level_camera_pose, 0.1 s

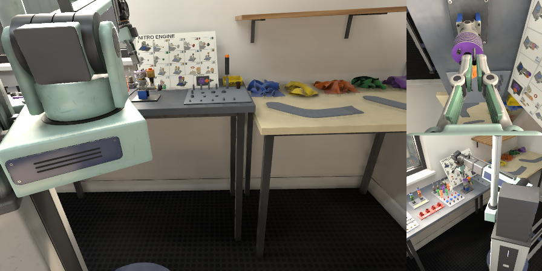R -303 139 1065, 21 98 -1, 3 0 100, 5. Base. Camera 1161, -2 44 90, 100 5 0
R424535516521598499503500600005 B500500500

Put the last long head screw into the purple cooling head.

R424537516521598499503500600000
